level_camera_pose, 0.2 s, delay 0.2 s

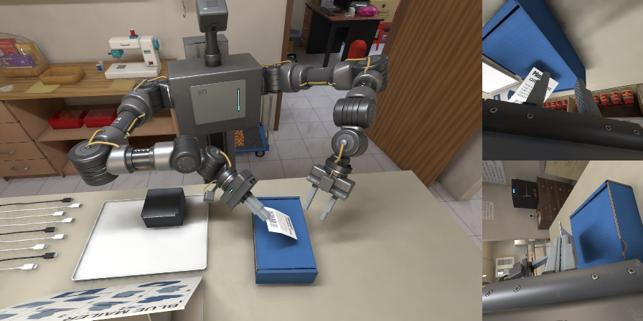R 57 534 363, 71 36 -61, -50 87 -7, 0. L 207 560 395, -33 87 -37, 74 0 -67, 42. Base. Camera 1544, -1 68 73, 100 1 0
R514634341571536439450587493000 L552640349467587463574500433042 B500500500

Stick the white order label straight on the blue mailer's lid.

R522635340561535429450586500000
